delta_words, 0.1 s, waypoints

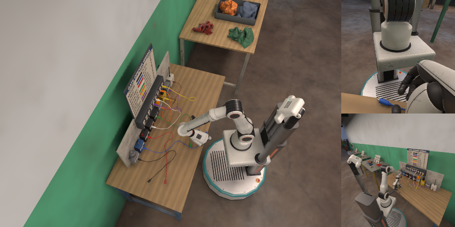R 171 1764 807, 15 88 44, 85 11 -52, 14, tips 24 42 154, 25 91 156, 9 62 105, -14 57 94, -30 55 84. Base. Camera 1819, -5 87 50, 100 5 0

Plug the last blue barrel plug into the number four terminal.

R right 6 down 13 away 2 tipright 3 open 1t500500500i500500500m500499500r500500500l501500500 B500500500
